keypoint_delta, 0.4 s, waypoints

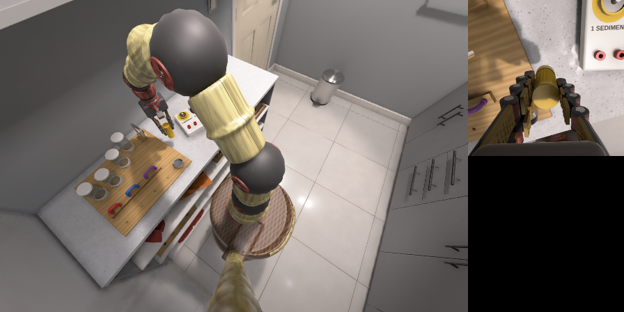R -322 645 478, 0 100 -1, 79 1 61, 30. Base. Camera 795, 0 89 45, 100 0 0

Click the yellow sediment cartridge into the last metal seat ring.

R521493641508500507495499497 B500500500
